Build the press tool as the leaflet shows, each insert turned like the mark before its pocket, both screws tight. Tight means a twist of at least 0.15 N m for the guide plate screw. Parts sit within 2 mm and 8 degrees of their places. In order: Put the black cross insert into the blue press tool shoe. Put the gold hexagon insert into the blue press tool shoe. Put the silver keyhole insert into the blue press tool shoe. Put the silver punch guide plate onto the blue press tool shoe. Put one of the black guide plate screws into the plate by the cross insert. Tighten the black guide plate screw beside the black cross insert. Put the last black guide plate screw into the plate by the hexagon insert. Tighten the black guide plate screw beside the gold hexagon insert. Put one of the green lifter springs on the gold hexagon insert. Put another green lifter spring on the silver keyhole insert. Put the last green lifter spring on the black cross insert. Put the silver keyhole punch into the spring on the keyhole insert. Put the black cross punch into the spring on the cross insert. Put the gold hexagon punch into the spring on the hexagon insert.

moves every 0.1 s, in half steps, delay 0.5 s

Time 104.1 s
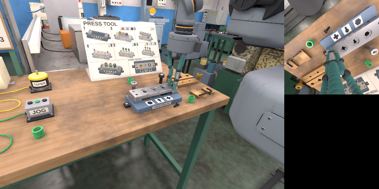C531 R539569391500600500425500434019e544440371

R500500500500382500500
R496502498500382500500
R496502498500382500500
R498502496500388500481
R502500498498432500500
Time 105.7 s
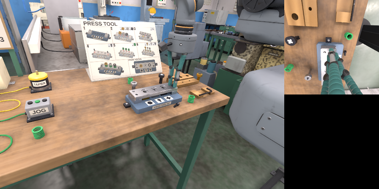C531 R539569391500600500597500474012e546439375

R500500500500616500500
R500500500500618500500
R500500500500618500500
R500500500500620500500
R500500500500610500500
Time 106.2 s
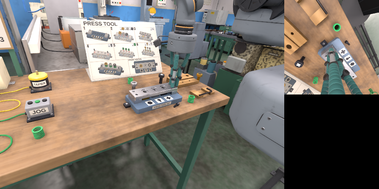C531 R539569391500600500548500412012e545439373

R500500500500568500500
R500500500500524500500
hold
hold
R500500500500498500510
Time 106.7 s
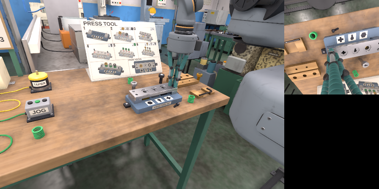C531 R539569391500600500443500418012e544440371

R500500500500498500507
hold
hold
R500500500500492500500
R500500500500452500500
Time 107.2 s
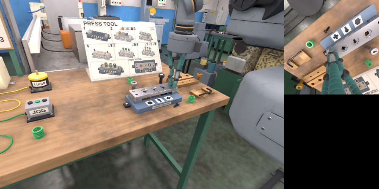C531 R539569391500600500420500440012e544440370

R500500500500406500500
R500500500500384500500
R500500502502382500500
R500500500500382500500
R500498500500380500500
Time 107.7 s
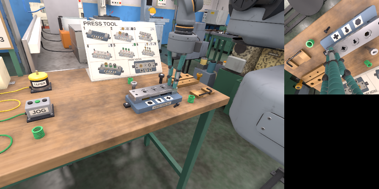C531 R539569391500600500422500437019e544440370

R500500500500382500500
R496500498500382500500
R494500499500382500500
R498502500500390500481
R502500500498430500500
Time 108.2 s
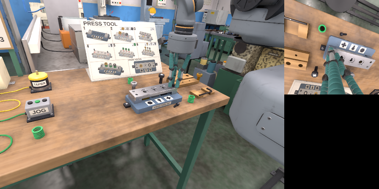C531 R539569391500600500512500401019e545439372

R502500500
hold
hold
hold
hold
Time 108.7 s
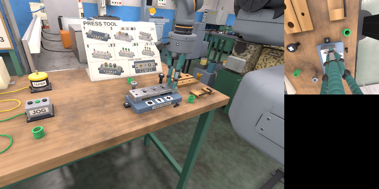C531 R539569391500600501594500465019e546439374

hold
R500500500500542500500
R500500500500586500500
R500500500500604500500
R500500500500604500500
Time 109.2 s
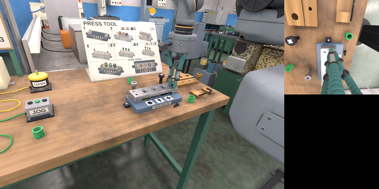C531 R539569391500600500597500474012e546439375

R500500500500604500500
R500500500500602500500
R500500500502602500500
R500500500500604500500
R500500500500604500500
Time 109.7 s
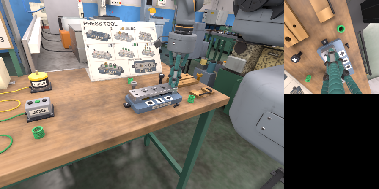C531 R539569391500600499557500418012e545439373

R500500500500602500500
R500500500500602500500
R500500500500596500500
R500500500500560500500
hold
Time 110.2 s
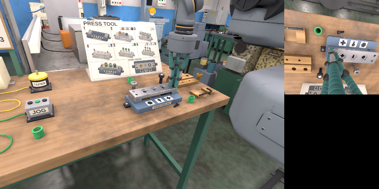C531 R539569391500600500472500404012e545440371

hold
hold
R500500500500500500510
R500500500500500500507
hold
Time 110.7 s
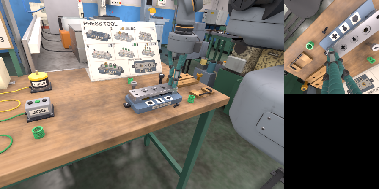C531 R539569391500600500414500449012e544441369

hold
R500500500500474500500
R500500500500426500500
R500500500500392500500
R500500500500380500500
R500500500500380500500
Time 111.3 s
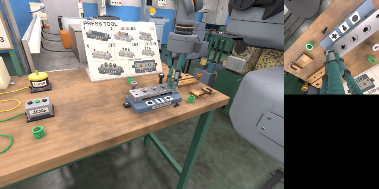C531 R539569391500600500414500449019e544441369

R500500500500380500500
R500500500500382500500
R500500502500382500500
R496500498500380500500
R494500497500382500500
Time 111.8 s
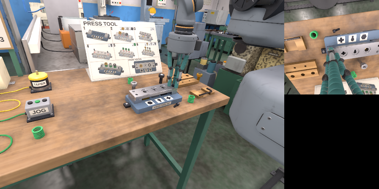C531 R539569391500600500467500405019e544440371

R498500500500382500500
R502500502500382500500
R502500500500380500500
R500500500500380500500
R498500500498382500500
